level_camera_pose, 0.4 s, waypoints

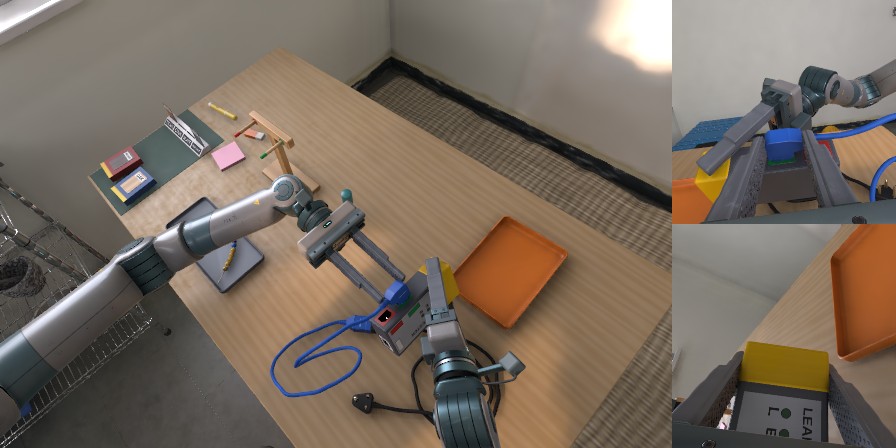R 90 723 318, 1 30 95, 26 92 -30, 82. L -5 660 287, 68 11 -73, -73 -2 -68, 41. Camera 1588, -12 84 53, 99 14 0
R522681330501530595526592470082 L499665322568511427427498432041

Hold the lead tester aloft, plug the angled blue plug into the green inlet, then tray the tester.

R522678331502534594517592466072 L499668321567519428427497431031
